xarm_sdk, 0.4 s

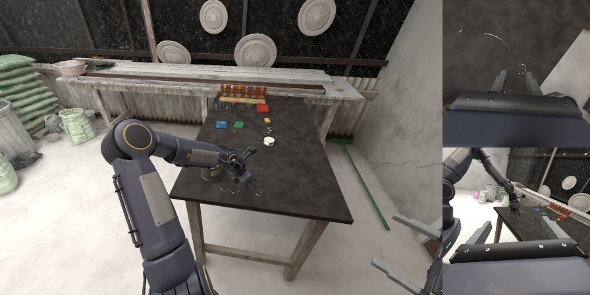R 439 -50 1058, 2 100 -7, 94 1 34, 110. L 507 362 871, 53 -18 -83, -33 -95 0, 41. Camera 33 62 1473, 56 56 -61, 71 -70 0
right.set_servo_cartesian([438.7, -49.8, 1057.9, 101.8, -69.7, 168.1])
right.set_gripper_position(850)
left.set_servo_cartesian([507.2, 361.6, 870.8, -180.0, -34.3, -19.0])
left.set_gripper_position(317)

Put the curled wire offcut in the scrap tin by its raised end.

right.set_servo_cartesian([438.9, -50.0, 1057.9, 101.7, -69.6, 168.2])
left.set_servo_cartesian([526.4, 352.5, 840.9, -180.1, -34.2, -18.6])
left.set_gripper_position(138)
